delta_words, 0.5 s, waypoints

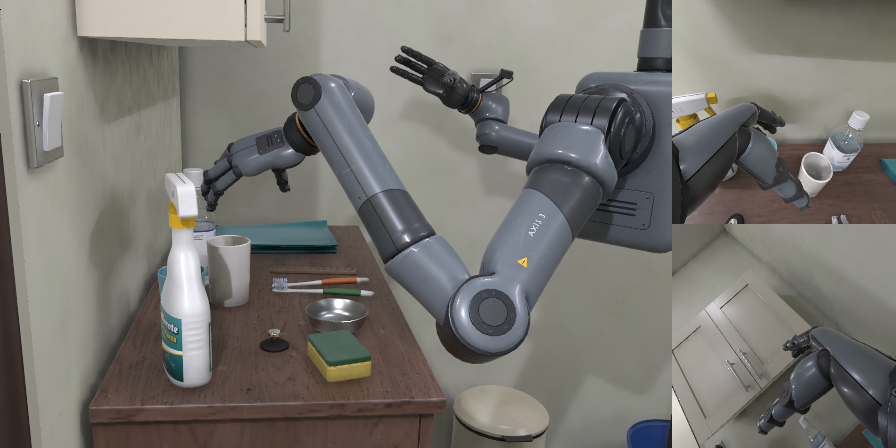R 182 15 1389, -57 -17 -80, -69 -43 58, 96, tips 17 -13 122, 29 106 124, 6 107 125, -18 107 121. L -133 197 1000, -21 76 61, 95 1 32, 96, tips 17 13 122, 29 -106 123, 6 -107 125, -18 -107 121. Camera 422, 1 25 97, 100 -3 0

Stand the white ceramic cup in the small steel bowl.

R right 0 tipaway 0 L left 39 down 96 away 70 tipnear 4 ccw 1 tipright 2t500500500
